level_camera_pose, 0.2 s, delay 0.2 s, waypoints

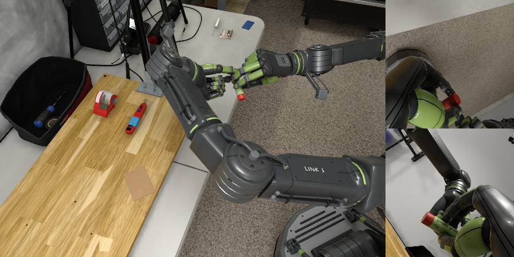R 101 579 572, -85 53 -5, -47 -80 -37, 13, tips 15 33 124, 23 61 125, 6 61 125, -9 40 59, -21 40 53. L 86 572 601, 96 12 24, 18 -95 -25, 6, tips 16 -33 123, 16 -61 124, 7 -45 63, -10 -43 56, -22 -42 51. Camera 1658, -3 80 60, 100 4 0
R525645393415553495453420463013t500500500i500500500m500500500r500500500l500500500 L521643400596512524518405475006t500500500i500500500m500500500r500500500l500500500

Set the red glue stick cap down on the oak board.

R525645393415553495453420463000t501518494i500491497m500491496r500501499l500501499 L521642402596513524519405475000t502483494i502516494m500501500l501500500
